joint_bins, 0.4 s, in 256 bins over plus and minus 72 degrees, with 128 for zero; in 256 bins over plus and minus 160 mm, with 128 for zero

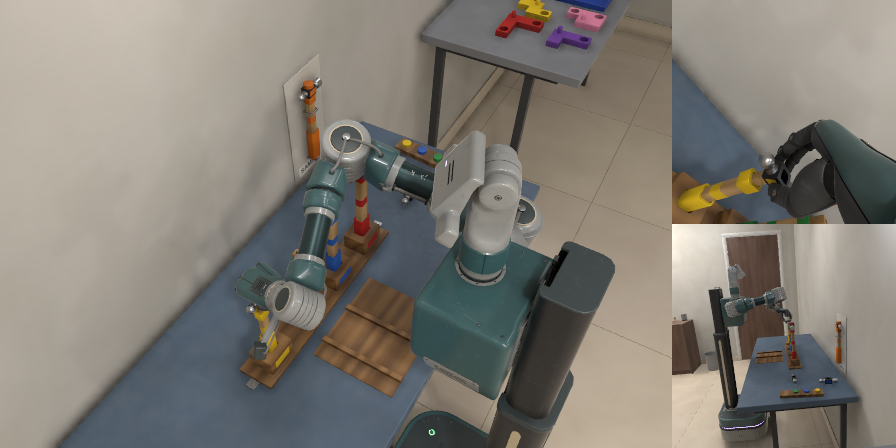R joints 103 -4 -102 109 -125 110 -78, 452 124 244, 26 -36 -89, 96 6 26, 17, tips 16 30 124, 24 63 125, 7 62 125, -11 43 56, -22 42 51. Torso joints 614. Base. Camera -132 639 1304, 40 -54 -74, -83 -55 -4

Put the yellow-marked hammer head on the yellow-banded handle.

122 127 134 119 131 131 112 6 128 128 128 128 128 128 128 128 128 128 128 128 128 128 128 128 128 128 128
